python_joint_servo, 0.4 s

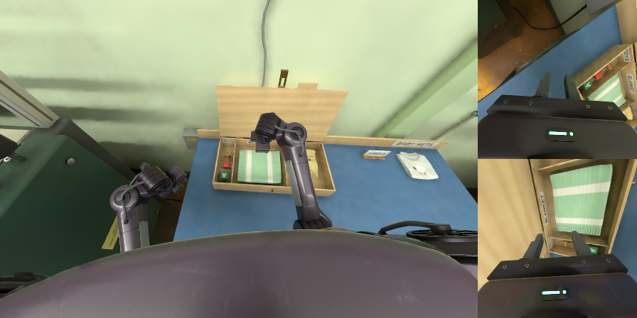R joints 13 -1 -5 105 -59 -97 -17, 538 -140 246, 43 -6 -90, -89 16 -43, 57. L joints -13 -3 13 119 -62 -80 -85, 423 208 164, 37 -7 -93, 64 -70 31, 28. Torso joints 887. Base. Head -6 57. Camera 124 -7 784, 54 -5 -84, -10 -100 0
right.servo_j([0.233, -0.018, -0.088, 1.832, -1.028, -1.685, -0.303])
right.gripper.move(0.057)
left.servo_j([-0.224, -0.048, 0.227, 2.076, -1.089, -1.393, -1.487])
left.gripper.move(0.028)
torso.move(0.887)
base.move(0.000, 0.000, 0.000)
head.move(-0.099, 1.000)

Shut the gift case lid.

right.servo_j([0.292, -0.096, 0.176, 1.918, -1.058, -1.719, -0.566])
left.servo_j([-0.225, -0.045, 0.225, 2.075, -1.087, -1.392, -1.485])
